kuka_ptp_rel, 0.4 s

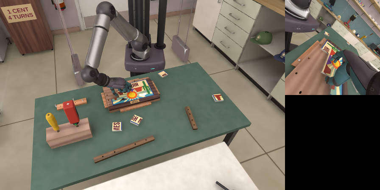R joints 51 40 32 86 17 91 -131, 441 -105 891, -6 18 -98, -30 94 19, 58, tips 15 10 124, 24 84 125, 7 83 125, -10 40 66, -21 39 59. Torso joints 556. Base. Camera 1212 -4 1675, -69 1 -73, 2 100 0

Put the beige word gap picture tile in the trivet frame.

PTP_REL {A1 -5.79, A2 -3.03, A3 -1.53, A4 -1.30, A5 5.39, A6 -12.73, A7 15.98}
